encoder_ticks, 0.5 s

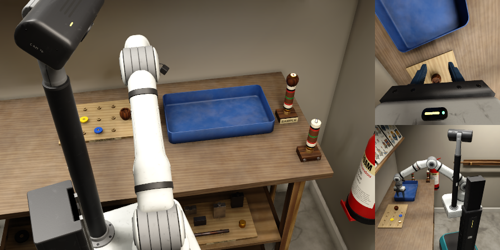R joints -78 49 71 -4 60 -71, 213 644 123, 5 -3 -100, -50 -87 0, 55. Torso joints 551. Base. Camera -71 -582 1138, 25 69 -68, 93 -36 -2
1164,2610,2861,2006,2733,1245,55,551,0,0,2048

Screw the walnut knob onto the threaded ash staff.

1098,2714,2721,2050,2756,1286,55,551,0,0,2048
